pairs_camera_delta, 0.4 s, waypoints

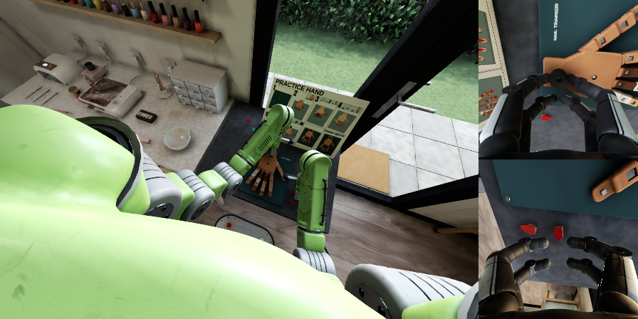R 279 152 736, 11 54 83, 27 -82 50, 25, tips 18 -21 130, 18 20 130, -18 20 131, -18 -20 130. L 152 -46 813, 0 45 90, -34 84 -42, 22, tips 18 20 147, 18 -19 147, -18 -9 143, -18 9 143. Base. Camera 760, 0 -44 -90

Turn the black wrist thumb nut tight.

R: position x=-1 y=+0 z=+0 grip=-1 thumb thumb_x=+0 thumb_y=-1 thumb_z=+0 index index_x=+0 index_y=+1 index_z=+0 middle middle_x=+0 middle_y=+0 middle_z=+0 ring ring_x=+0 ring_y=+0 ring_z=+0 | L: position x=+8 y=-8 z=+4 rotation rx=-0.1 ry=+19.2 rz=+39.0 grip=-15 thumb thumb_x=+0 thumb_y=-18 thumb_z=-7 index index_x=+0 index_y=+23 index_z=-11 middle middle_x=+0 middle_y=+12 middle_z=-6 ring ring_x=+0 ring_y=-11 ring_z=-5 | base forward=+0 left=+0 turn_left=+0.0
